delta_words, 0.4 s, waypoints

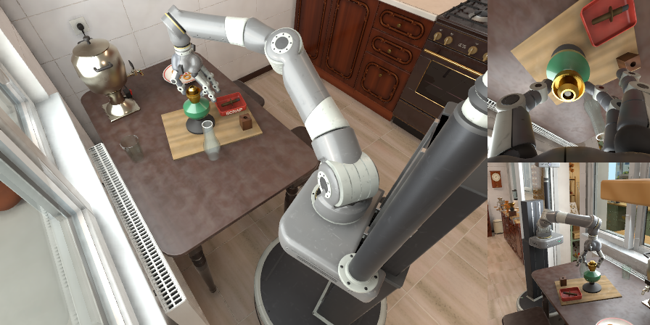R -240 712 951, 1 100 0, 98 -1 -21, 54, tips 0 -40 175, 30 94 177, 0 37 178, -30 94 176. Base. Camera 1656, -4 78 63, 100 5 0

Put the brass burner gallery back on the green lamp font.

R down 1 ccw 10 open 14t500493500i500516492m500508500r500515492 B500500500
